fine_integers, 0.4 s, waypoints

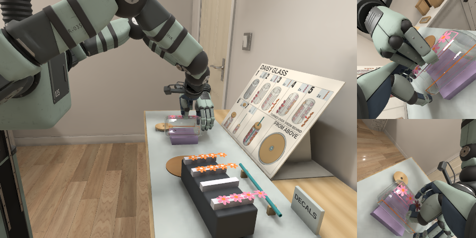R 492 88 92, -2 7 -100, 2 100 7, 10, tips 14 22 90, 15 53 91, 6 36 57, -9 34 50. L 557 89 62, 0 -8 -100, -4 100 -8, 58, tips 13 -4 104, 18 -78 105, 4 -71 105, -10 -70 102. Base. Camera 342 -687 356, 16 93 -32, 99 -16 3
49250,8845,9208,-381,-31229,-1098,984,1412,2222,9035,1511,5294,9054,577,3636,5679,-856,3443,5049,55729,8876,6204,653,-31373,1293,5810,1268,-367,10441,1767,-7754,10495,353,-7122,10526,-1037,-6995,10216,0,0,0

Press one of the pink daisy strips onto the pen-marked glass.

49272,8935,9291,-365,-31218,-1108,2263,1308,1459,9099,1311,6394,9154,476,3609,6164,-856,3443,5549,55748,8903,6155,712,-31371,1277,4346,1542,-1281,10442,1689,-6951,10504,353,-7173,10528,-1043,-7011,10213,2,16,-4
